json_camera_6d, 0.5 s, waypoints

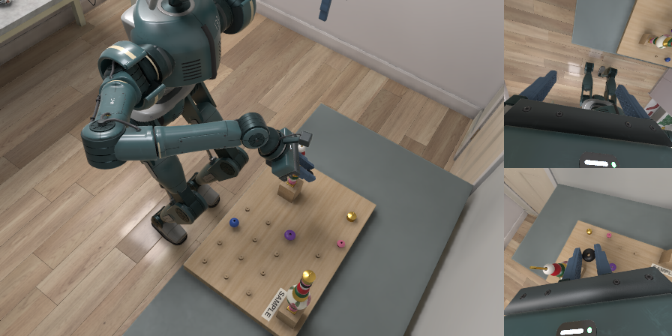R 138 9 1039, 66 43 62, 0 83 -56, 24. L 216 -427 1118, -7 57 82, -57 65 -50, 110. Base. Camera 1118, 7 -57 -82
{"right": {"position": [0.138, 0.009, 1.039], "rotation": [0.755, -0.372, -0.540, 0.002, 0.825, -0.565], "gripper": 0.024}, "left": {"position": [0.216, -0.427, 1.118], "rotation": [0.817, 0.507, -0.276, -0.572, 0.651, -0.499], "gripper": 0.110}, "base": [0.000, 0.000, 0.000]}

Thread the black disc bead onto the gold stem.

{"right": {"position": [0.106, -0.081, 1.031], "rotation": [0.743, -0.247, -0.622, -0.206, 0.800, -0.564], "gripper": 0.022}, "left": {"position": [0.216, -0.427, 1.118], "rotation": [0.817, 0.506, -0.277, -0.572, 0.651, -0.499], "gripper": 0.110}, "base": [0.000, 0.000, 0.000]}
